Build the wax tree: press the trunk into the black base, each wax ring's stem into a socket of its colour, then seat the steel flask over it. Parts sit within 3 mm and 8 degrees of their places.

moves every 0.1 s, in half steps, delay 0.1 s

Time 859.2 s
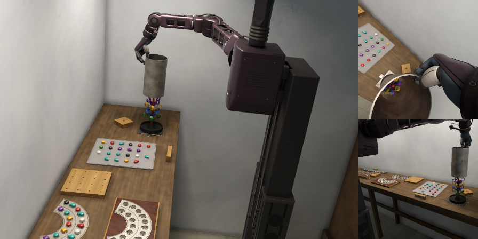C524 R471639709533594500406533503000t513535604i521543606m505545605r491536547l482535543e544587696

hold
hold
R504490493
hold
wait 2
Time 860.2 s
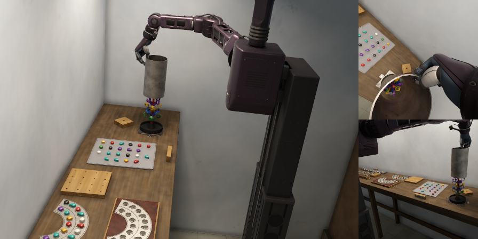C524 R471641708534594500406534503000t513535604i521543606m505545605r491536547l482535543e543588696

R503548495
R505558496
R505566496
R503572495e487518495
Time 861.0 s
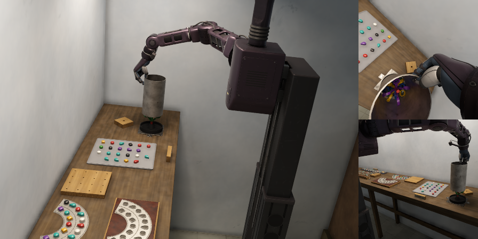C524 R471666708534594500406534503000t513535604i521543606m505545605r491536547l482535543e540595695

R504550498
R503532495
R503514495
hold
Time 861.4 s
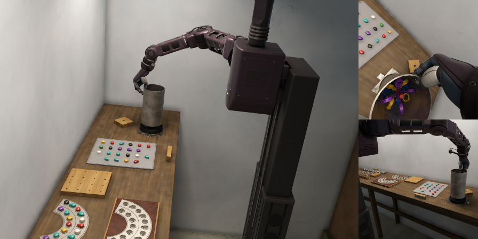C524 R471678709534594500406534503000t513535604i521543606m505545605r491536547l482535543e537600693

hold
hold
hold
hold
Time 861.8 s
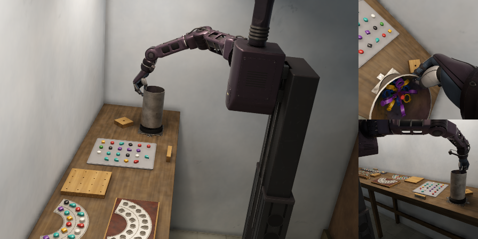C524 R471678708534594500406534503000t513535604i521543606m505545605r491536547l482535543e537600693

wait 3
R503494499502500497500
R503498499
R503500499
R502502497500500496500
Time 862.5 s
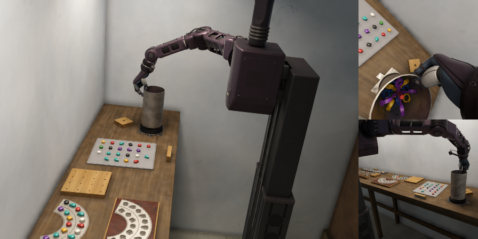C524 R471679709534594501406534503000t513535604i521543606m505545605r491536547l482535543e536601693

R502504497
R503506495t505531482i494480489
R502508497
R502506497
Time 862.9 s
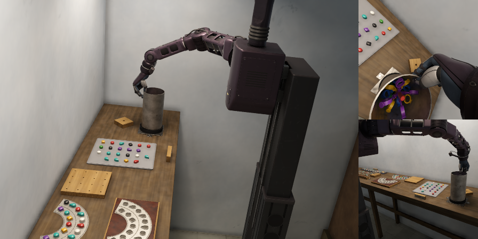C524 R471681709535594501406535503000t513535604i520543606m505545605r491536547l482535543e535602692

R502506497
R503506495
hold
hold
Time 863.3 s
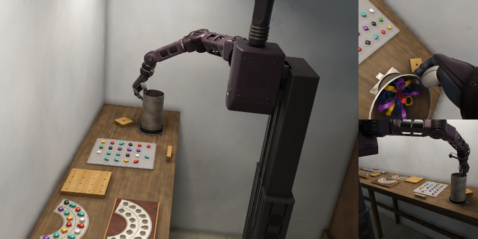C524 R471684709535594501406535503000t513535604i520543606m505545605r491536547l482535543e534603692

R505494496
hold
hold
R505498496500500500500t502517492i498490495m499491495
Rt501500500i500500501m500499500
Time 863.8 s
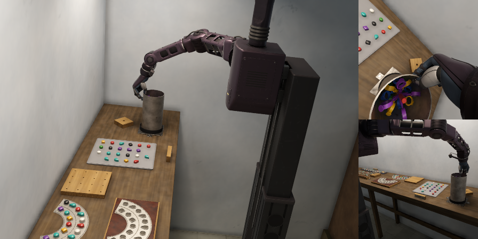C524 R471684709535594501406535503000t513535604i520543606m505545605r491536547l482535543e534603692

R504498498t500498500i500502500m500502500
Rt500497500i499505500m501505500
Rt500490500i499511499m500511500r500500501l500500501
Rt500485500i500516498m500513500r500499504l501498503
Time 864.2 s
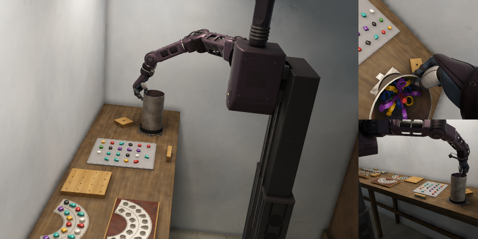C524 R471684709535594501406535503003t513531604i520545606m505548605r491536547l482535543e534603692

Rt500489500i500515498r500499503l500499503
Rt500495500i500507499r500498505l501498503
R502498497m500501500r500500503l500499504
Rr500501503
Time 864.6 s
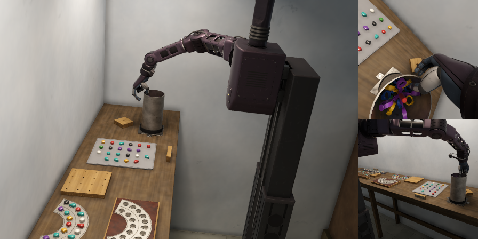C524 R471684709535594501406535503028t513519604i519560605m505559605r492534552l482533547e534603692

R502490497r500500502
R502474497l500500501
R502458497l501500501
R502444497r500499501e516468509
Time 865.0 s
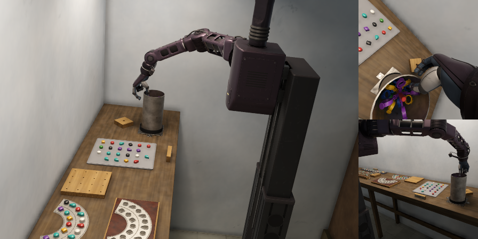C524 R471682709535594501406535503027t513519604i519559605m505559605r492534554l482533549e535603692

R507436492
R512432486
R519430479
R526430471
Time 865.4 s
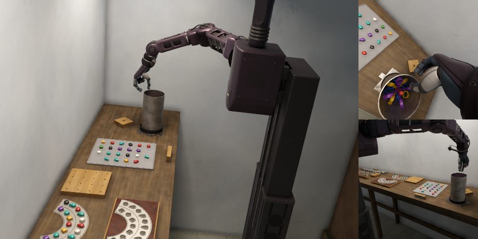C524 R473668707535594501406535503027t513519604i519559605m505559605r492534555l482533550e541595695

R527436469
R524448474500500500500
R514466483
hold
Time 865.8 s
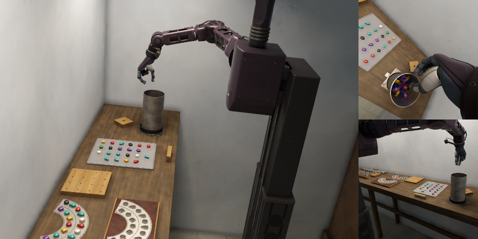C524 R477659703534594501406534503027t513519604i519559605m505559605r492534555l482533550e547593697

hold
hold
hold
hold
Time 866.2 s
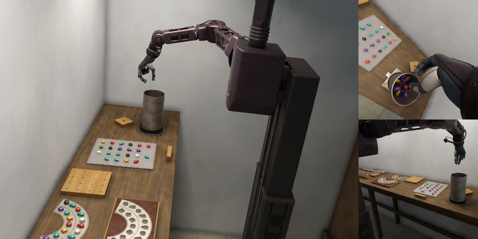C524 R477658702535594501406535503027t513519604i519559605m505559605r492534555l482533550e548593698

hold
hold
hold
R498500499
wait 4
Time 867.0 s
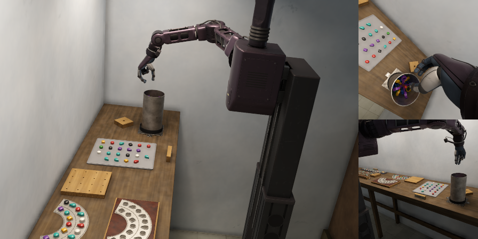C524 R477658702535594501406535503027t513519604i519559605m505559605r492534555l482533550e548593697

hold
hold
hold
hold
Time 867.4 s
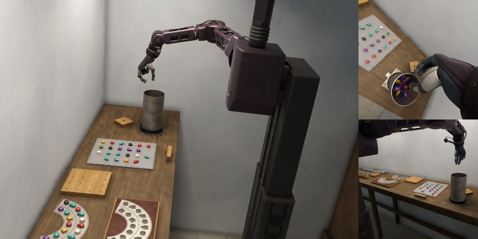C524 R477658702535594501406535503027t513519604i519559605m505559605r492534555l482533550e548593697

hold
hold
hold
hold
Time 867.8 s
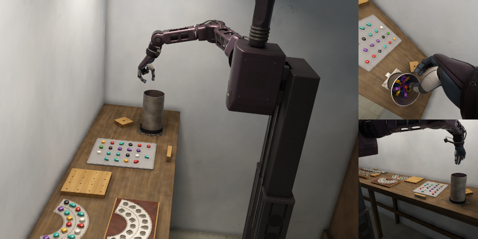C524 R477658702535594501406535503027t513519604i519559605m505559605r492534555l482533550e548593697

done
